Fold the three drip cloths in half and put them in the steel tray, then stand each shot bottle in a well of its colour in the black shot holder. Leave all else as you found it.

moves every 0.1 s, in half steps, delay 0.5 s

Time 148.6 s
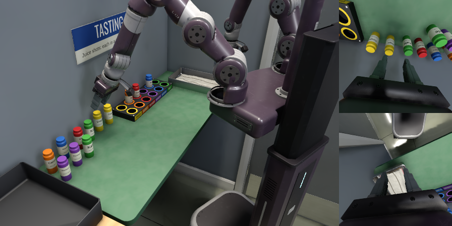C533 R576643571500600500433500426044e597524549 L432641481454587517456494410044e496533466

L535506441497500490500e506498468
L529506453497500490500e506500475
L522504469497500492500e504500485
L512500486e502500493
L505498496e502498499
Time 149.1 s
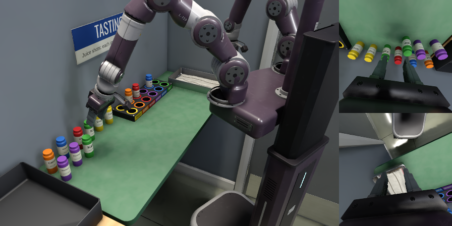C533 R576643571500600500433500426044e597524549 L436643456462591518454499411044e497533451

Le500500500
hold
L503498500
hold
hold
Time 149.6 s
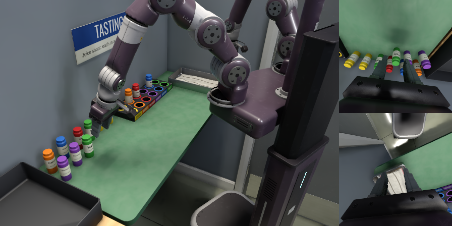C533 R576643571500600500433500426044e597524549 L443644445469594516454501411044e499533445

L506498501
hold
hold
L500496503
L495496504
L490498503
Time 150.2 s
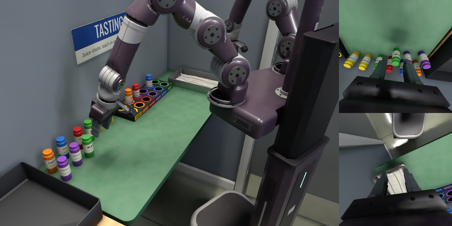C533 R576643571500600500433500426044e597524549 L443645445470594516454500411044e499533445

L485500504500500500497
L479502506
L476504508
L476506508
L478508507
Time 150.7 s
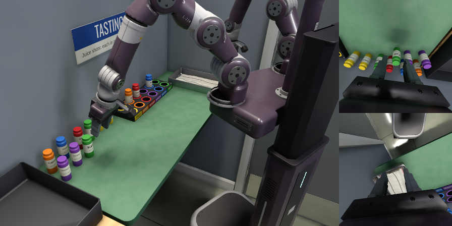C533 R576643571500600500433500426044e597524549 L442645445470594516454500411044e499533445

L480510507
L483512508
L489516506
L491518504
L492522503
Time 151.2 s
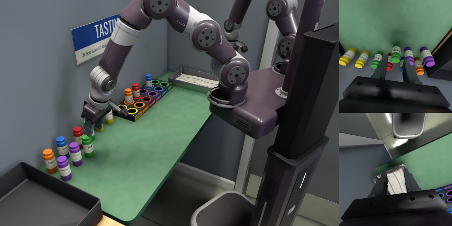C533 R576643571500600500433500426044e597524549 L436647447470594516454500411041e495537446

L494522502498500501500
L495524504
L494522505
L495524504
L495524504
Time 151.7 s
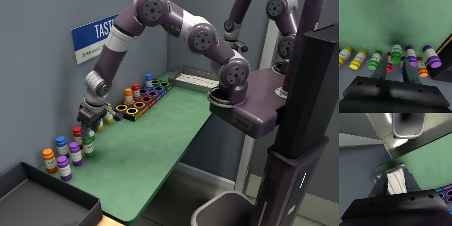C533 R576643571500600500433500426044e597524549 L431652449470594516454500411041e490542447

L495522504
L495520504
L495518504
L497514502
L498506501
